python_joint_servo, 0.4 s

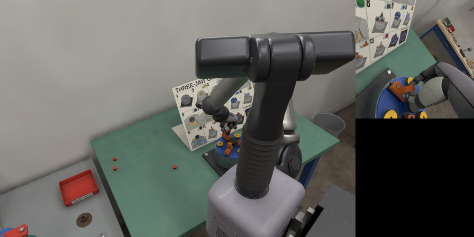R joints 154 27 -8 125 -78 -58 149, 355 -349 1000, -1 1 -100, -25 -97 -1, 7, tips 13 25 104, 13 50 105, 5 38 53, -9 36 47. Torso joints 834. Base. Camera -88 305 1721, 58 -50 -64, -69 -72 -5
arm.servo_j([2.694, 0.465, -0.133, 2.189, -1.360, -1.020, 2.606])
arm.gripper.move(0.007)
arm.move_thumb(0.013, 0.025, 0.104)
arm.move_index(0.013, 0.050, 0.105)
arm.move_middle(0.005, 0.038, 0.053)
arm.move_ring(-0.009, 0.036, 0.047)
torso.move(0.834)
base.move(0.000, 0.000, 0.000)

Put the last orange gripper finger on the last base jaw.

arm.servo_j([2.674, 0.481, -0.126, 2.187, -1.383, -1.022, 2.628])
arm.gripper.move(0.000)
arm.move_thumb(0.014, 0.039, 0.100)
arm.move_index(0.015, 0.036, 0.100)
arm.move_ring(-0.009, 0.035, 0.047)
